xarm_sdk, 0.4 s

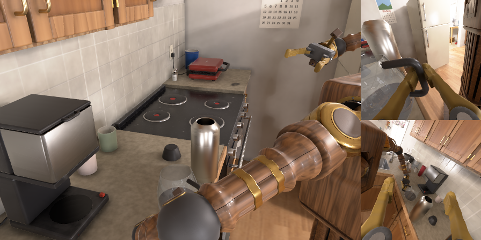R 385 -71 438, -18 98 -7, 95 19 25, 100. L 288 363 110, 32 -94 -6, -94 -33 9, 5. Camera -250 701 657, 81 -40 -43, -45 -89 -1
right.set_servo_cartesian([385.0, -71.0, 438.3, 105.6, -75.2, 175.2])
right.set_gripper_position(850)
left.set_servo_cartesian([288.3, 363.2, 109.5, 121.2, -83.6, -12.1])
left.set_gripper_position(42)

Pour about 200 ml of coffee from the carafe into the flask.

right.set_servo_cartesian([384.6, -71.4, 438.6, 105.6, -75.1, 175.1])
left.set_servo_cartesian([279.1, 335.9, 148.1, 104.5, -75.2, -11.5])
left.set_gripper_position(0)
